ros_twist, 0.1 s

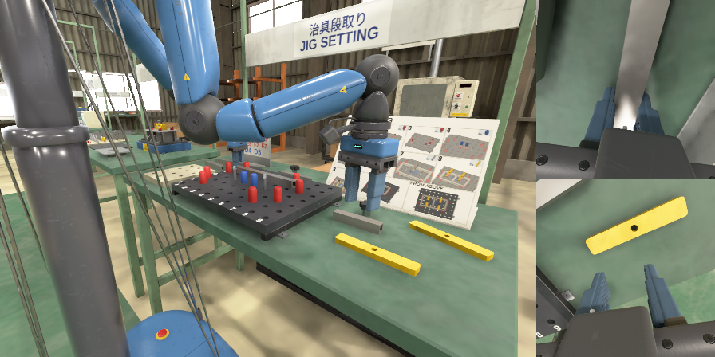R 279 -489 124, 0 0 -100, -27 -96 0, 42. L 605 280 15, 0 1 -100, 100 9 0, 25. Base. Camera -186 -675 306, 70 66 -29, 69 -73 0

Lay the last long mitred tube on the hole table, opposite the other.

right_twist: {linear: {x: 0.000, y: 0.000, z: 0.000}, angular: {x: 0.00, y: 0.00, z: 0.00}}
right_gripper: {position: 0.042}
left_twist: {linear: {x: -0.004, y: 0.000, z: 0.091}, angular: {x: 0.00, y: 0.00, z: 0.00}}
left_gripper: {position: 0.000}
cmd_vel: {linear: {x: 0.000, y: 0.000}, angular: {z: 0.00}}
